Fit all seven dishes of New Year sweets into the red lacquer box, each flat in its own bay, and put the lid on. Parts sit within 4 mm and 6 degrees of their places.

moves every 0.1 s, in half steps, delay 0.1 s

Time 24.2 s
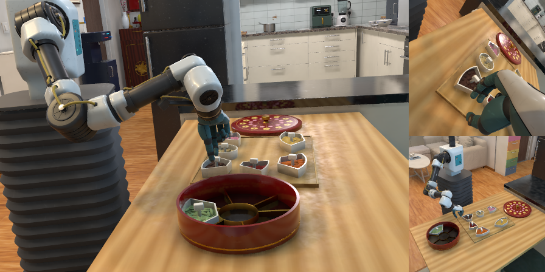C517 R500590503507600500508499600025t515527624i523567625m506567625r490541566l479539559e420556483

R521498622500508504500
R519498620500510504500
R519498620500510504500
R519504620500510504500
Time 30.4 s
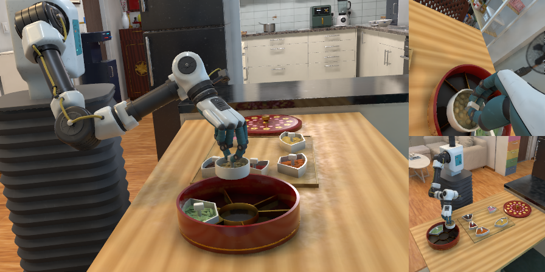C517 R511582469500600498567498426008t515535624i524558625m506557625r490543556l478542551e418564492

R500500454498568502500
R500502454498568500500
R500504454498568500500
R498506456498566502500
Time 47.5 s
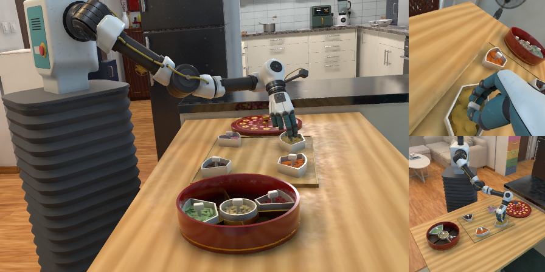C517 R565601569517599499494500400009t515534624i524558625m506559625r490541565l479539559e478553580

Rl500500497
R496490500i499494498r499500497
R496480500l501500498
R498460500r500500497l501501498
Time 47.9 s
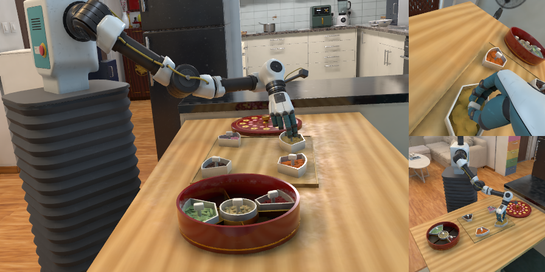C517 R565601569517599499494500400008t515536624i524558625m506558625r490541562l479539556e478553580

R498436500
R498420500t502512496r500501497l500500498
R496418500
R496440500r500501497l500500498
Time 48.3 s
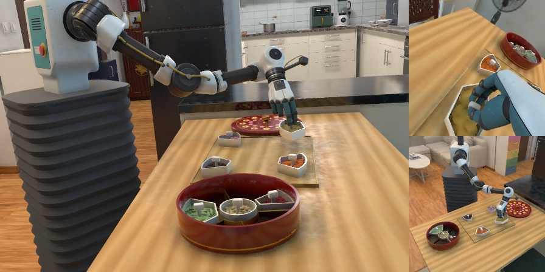C517 R565589569517598499494500400008t515536624i524558625m506558625r490541559l479540554e479552578

R496466500
hold
Rr499501499l500501499
hold
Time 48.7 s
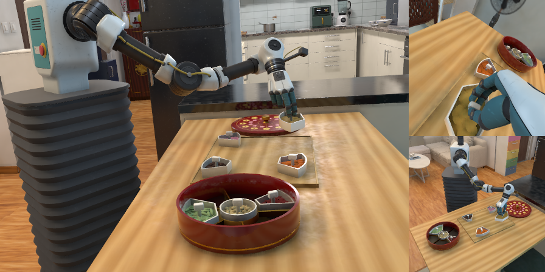C517 R565584569517599499494500400008t515536624i524558625m506558625r490542557l479540552e480551578

hold
B497497497
B492491492
B486484486
B480479481
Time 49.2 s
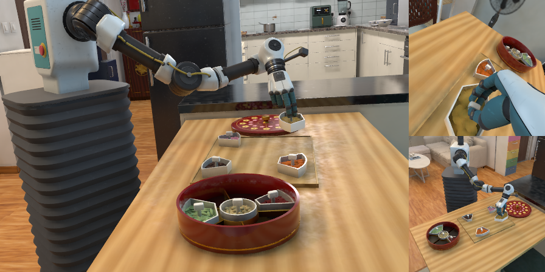C517 R564584567517599498493499400008t515536624i524558625m506558625r490542556l478541551e480551575

B475474477
B471470473
B469468471
B468468469
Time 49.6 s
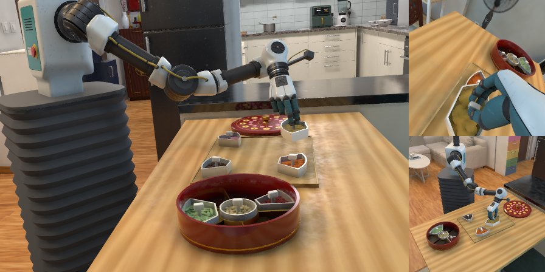C517 R561584540517599498487500401008t515536624i524558625m506558625r490542556l478541551e477551554

B469469470
B471470472
B474472475
B478477479
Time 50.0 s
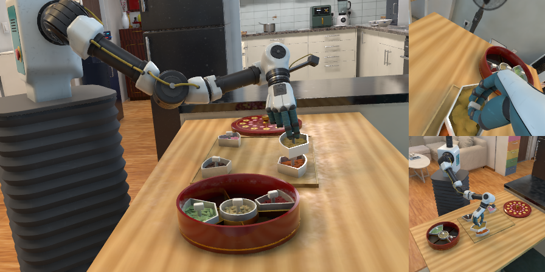C517 R554584508517599496478500402008t515536624i524558625m506558625r490542556l478541551e471551529

B484483484
B489489490
B495495495
B497496496
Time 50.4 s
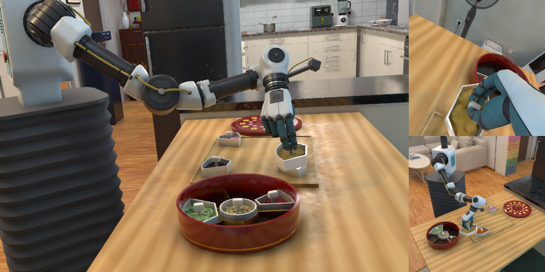C517 R548584488517599496474500404008t515536624i524558625m506558625r490542556l478541551e467551514

R500496502 B495491493
B491483487
B486476481
B482470477
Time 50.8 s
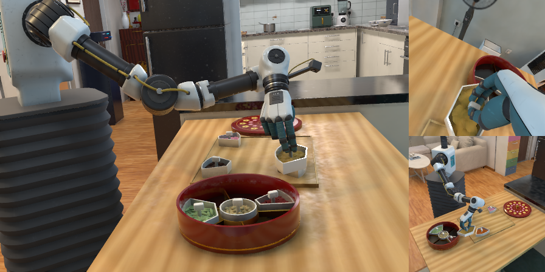C517 R547584483516599495472499404008t515536624i524558625m506558625r490542556l478541551e466551508

B479465474
B478463472
B477462470
B478464471
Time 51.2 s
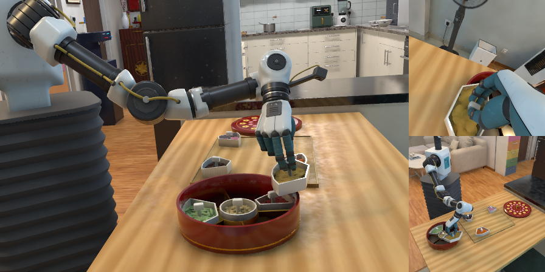C517 R540584453516599494465500406008t515536624i524558625m506558625r490542556l478541551e462551486

B479465472
B480469474
B483473478
B487478483
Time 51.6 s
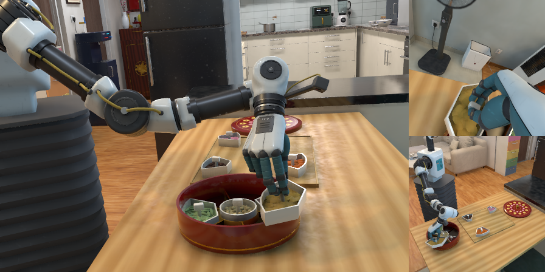C517 R531584423515599493457500409008t515536624i524558625m506558625r490542556l478541551e455551463

B492485489
B496493494
hold
hold
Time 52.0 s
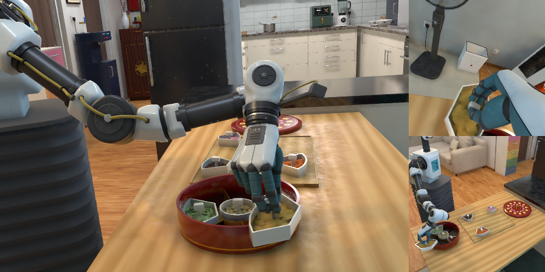C517 R525584410515599492454500411008t515536624i524558625m506558625r490542556l478541551e451551452

hold
hold
hold
hold
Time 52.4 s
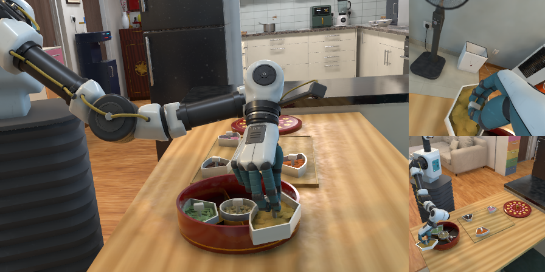C517 R525584411515599492454500411008t515536624i524558625m506558625r490542556l478541551e451551452

hold
hold
R498492508500482500500
R500492514500464500500
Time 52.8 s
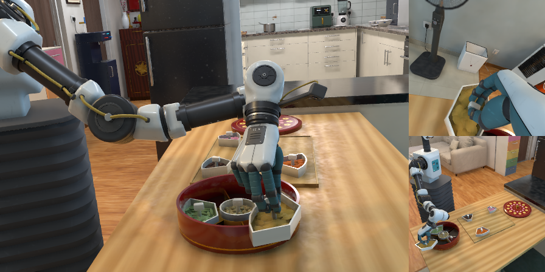C517 R525584410515599492454500411008t515536624i524558625m506558625r490542556l478541551e451551452

R498490518500450500500
R498490520500442500500
R498490522500438500500
R500490522500436500500
